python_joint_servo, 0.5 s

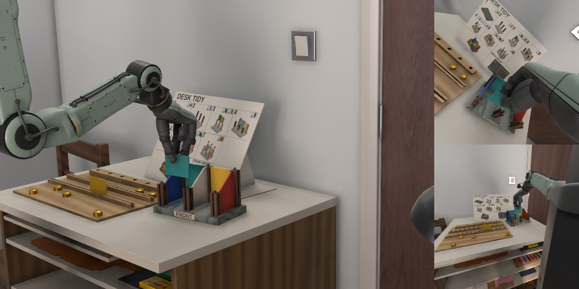R joints -36 -1 112 9 -74 -14, 443 325 163, 1 2 -100, 64 77 3, 0, tips 19 46 148, 31 63 150, 8 64 150, -13 52 68. Torso joints 811. Base. Camera 451 -1491 581, 6 98 -21, 100 -6 -4
arm.servo_j([-0.625, -0.010, 1.959, 0.163, -1.297, -0.238])
arm.gripper.move(0.000)
arm.move_thumb(0.019, 0.046, 0.148)
arm.move_index(0.031, 0.063, 0.150)
arm.move_middle(0.008, 0.064, 0.150)
arm.move_ring(-0.013, 0.052, 0.068)
torso.move(0.811)
base.move(0.000, 0.000, 0.000)

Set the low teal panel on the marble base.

arm.servo_j([-0.434, 0.039, 1.868, 0.278, -1.298, -0.443])
arm.move_thumb(0.021, 0.059, 0.144)
arm.move_index(0.029, 0.056, 0.147)
arm.move_middle(0.007, 0.059, 0.147)
